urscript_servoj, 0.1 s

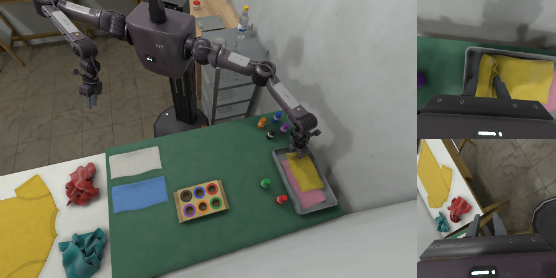R joints 139 60 -132 140 -71 -13 -112, 433 -244 125, 49 -9 -87, -87 -11 -48, 28. L joints 57 90 -65 43 -74 -11 -12, 253 834 30, -10 33 -94, 82 56 12, 36. Torso joints 705. Base. Camera 832 518 996, -44 -14 -89, -35 93 3
servoj([2.4307, 1.0420, -2.3026, 2.4357, -1.2380, -0.2334, -1.9469]) # right
rq_move(189) # right
servoj([0.9956, 1.5693, -1.1426, 0.7458, -1.2860, -0.2000, -0.2024]) # left
rq_move(171) # left
set_torso([0.705])
set_base([0.000, 0.000, 0.0000])

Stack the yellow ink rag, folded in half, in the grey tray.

servoj([0.9567, 1.6269, -1.1827, 0.8373, -1.2205, -0.1189, -0.1410]) # left
set_base([0.000, 0.000, -0.0005])
